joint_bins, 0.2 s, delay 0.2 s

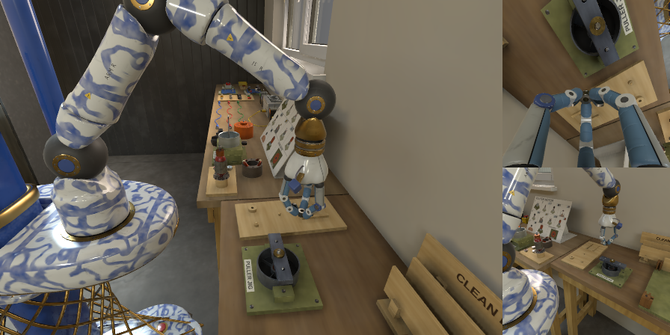R joints -8 30 -16 96 11 55 -134, 543 -35 123, 0 1 -100, -53 85 1, 14, tips 0 -15 146, 13 7 146, -14 8 147. Torso joints 535. Base. Camera 400 -502 479, 5 89 -46, 100 -5 0

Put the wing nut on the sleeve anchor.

144 123 131 140 126 121 95 1 128 128 128 128 128 128 128 128 128 128 128 128 128
